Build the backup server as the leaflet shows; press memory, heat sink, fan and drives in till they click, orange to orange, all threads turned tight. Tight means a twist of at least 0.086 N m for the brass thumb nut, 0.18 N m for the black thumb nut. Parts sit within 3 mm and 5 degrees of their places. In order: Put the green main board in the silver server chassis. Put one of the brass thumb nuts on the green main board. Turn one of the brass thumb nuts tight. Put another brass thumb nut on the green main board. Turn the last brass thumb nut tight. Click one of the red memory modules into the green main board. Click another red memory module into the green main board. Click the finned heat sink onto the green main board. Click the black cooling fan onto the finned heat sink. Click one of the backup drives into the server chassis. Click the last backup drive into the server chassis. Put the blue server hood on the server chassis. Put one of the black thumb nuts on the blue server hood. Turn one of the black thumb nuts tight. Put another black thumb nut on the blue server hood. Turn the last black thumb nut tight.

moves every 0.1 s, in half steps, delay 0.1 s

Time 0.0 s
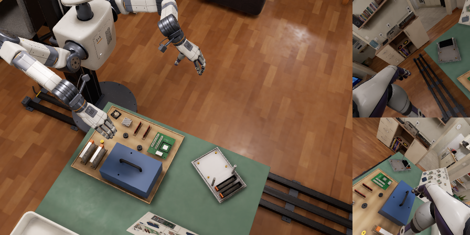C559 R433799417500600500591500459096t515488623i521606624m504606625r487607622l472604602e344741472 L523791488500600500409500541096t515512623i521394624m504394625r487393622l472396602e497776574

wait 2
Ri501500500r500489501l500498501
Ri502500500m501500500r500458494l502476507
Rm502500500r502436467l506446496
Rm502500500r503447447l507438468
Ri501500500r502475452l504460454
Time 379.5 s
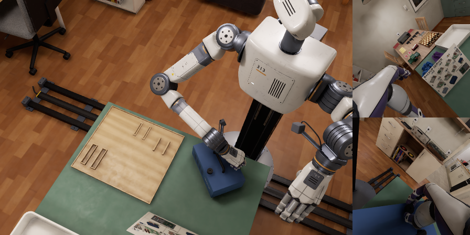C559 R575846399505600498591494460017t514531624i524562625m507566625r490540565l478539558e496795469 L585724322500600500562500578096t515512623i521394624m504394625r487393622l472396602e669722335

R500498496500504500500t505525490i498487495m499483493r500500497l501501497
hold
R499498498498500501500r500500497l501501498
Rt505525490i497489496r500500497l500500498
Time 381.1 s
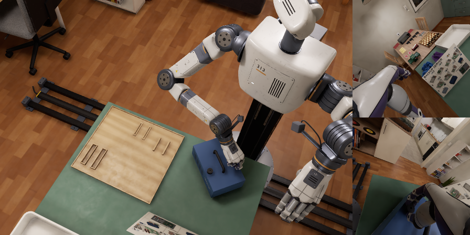C559 R575847400503600496547495412014t510533623i525559624m505565625r490543556l478542551e510810485 L585724322500600500562500578096t515512623i521394624m504394625r487393622l472396602e669722335

R496498498498538501500
R496498498499510503500
Rt517526490i496489496
hold
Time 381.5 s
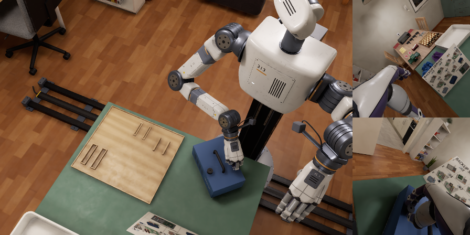C559 R576847399502600495524495403014t509533623i525559624m505565625r490543556l478542551e515814488 L586724322500600500562500578096t515512623i521394624m504394625r487393622l472396602e669722335

Rt511516495i498493498m500489496
Rt502503499i500499499m500498499
Rt500498500i500502500m500502500
Rt500496500i500504500m500504500
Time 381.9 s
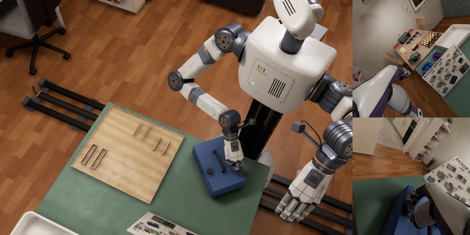C559 R576846399501600495524495403016t509532623i526560625m505566626r490543556l478542551e515814488 L586724322500600500562500578096t515512623i521394624m504394625r487393622l472396602e669722335

R496492498t502493500i500508500m500506499r500499502l500499501
R496474498t504492500i500508500r500497503l501497503
R500454500t504490501i500512500m501507500r500498506l501498505
R501436502t504481501i498520500m501517500r500499504l501499503
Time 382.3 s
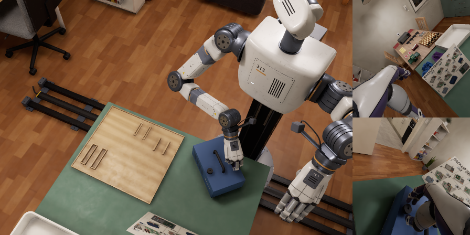C559 R575841399501600495523494403033t512523623i526570625m506573625r490540559l479539553e515813486 L585724322500600500562500578096t515512623i521394624m504394625r487393622l472396602e669722335

R504426502t503481501i498520501m501517501r500500503l500500505
R500418500i498513500m500512500r500501504
R500420500
R500432500l500500502
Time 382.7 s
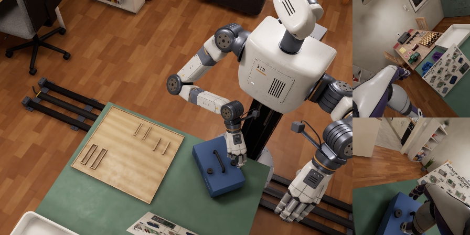C559 R575825399501600495523494403069t515505625i524589625m506589626r490541564l478539558e514812478 L585724322500600500562500578096t515512623i521394624m504394625r487393622l472396602e669722335

R502452499r500500502
R500476500
Rl501500501
Rr500499501
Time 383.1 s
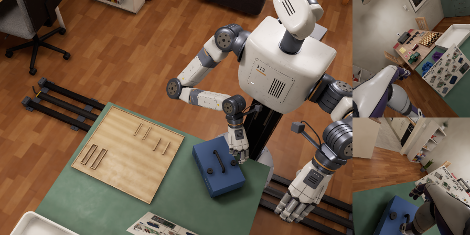C559 R575819399501600495523495403070t515504624i524589625m506589625r490541566l478539559e514812473 L585724322500600500562500578096t515512623i521394624m504394625r487393622l472396602e669722335

hold
hold
hold
hold
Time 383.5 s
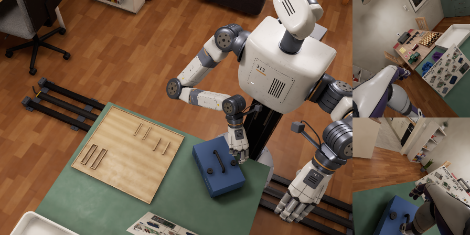C559 R575819399501600495523495403070t515504624i524589625m506589625r490540566l479539560e514812473 L585724322500600500562500578096t515512623i521394624m504394625r487393622l472396602e669722335

hold
hold
hold
hold
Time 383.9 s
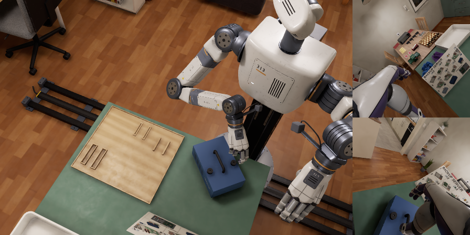C559 R575819399501600495523495403070t515504624i524589625m506589625r490540566l479539560e514812473 L585724322500600500562500578096t515512623i521394624m504394625r487393622l472396602e669722335

done
